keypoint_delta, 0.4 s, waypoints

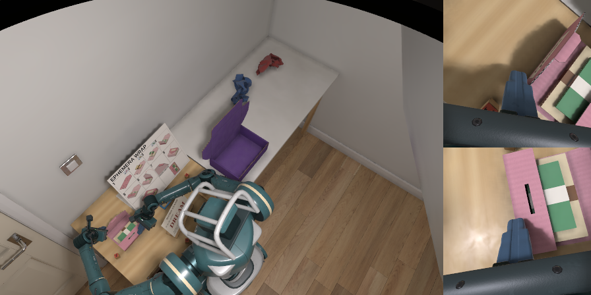R -387 1614 438, -36 82 -44, -79 -3 61, 0. L -573 1605 450, 8 86 50, 99 0 -16, 0. Base. Camera 2461, 2 86 50, 100 -2 0

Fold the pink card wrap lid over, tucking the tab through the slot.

R499513501502502503502502503 L510505493505500499496500501 B500500500
